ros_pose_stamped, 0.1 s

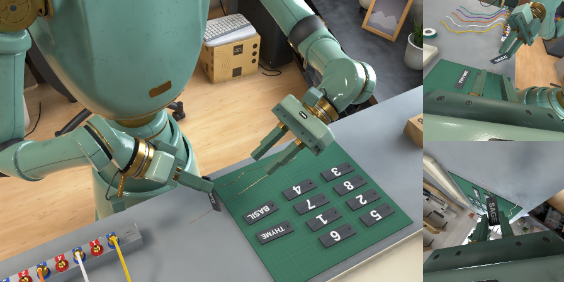R 437 -100 76, 47 65 -60, -78 -1 -63, 24. L 483 11 106, -10 -84 -53, -99 11 0, 30. Camera 840 -399 744, -53 42 -74, 62 78 0
right_pose: {position: {x: 0.4365, y: -0.1004, z: 0.0758}, orientation: {x: -0.710, y: 0.542, z: 0.010, w: 0.449}}
right_gripper: {position: 0.0236}
left_pose: {position: {x: 0.4826, y: 0.0109, z: 0.1063}, orientation: {x: 0.583, y: -0.652, z: 0.322, w: 0.362}}
left_gripper: {position: 0.0300}

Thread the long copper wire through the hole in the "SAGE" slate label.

right_pose: {position: {x: 0.4348, y: -0.1016, z: 0.0736}, orientation: {x: -0.755, y: 0.483, z: -0.021, w: 0.442}}
right_gripper: {position: 0.0000}
left_pose: {position: {x: 0.4872, y: 0.0440, z: 0.1292}, orientation: {x: 0.583, y: -0.650, z: 0.323, w: 0.365}}
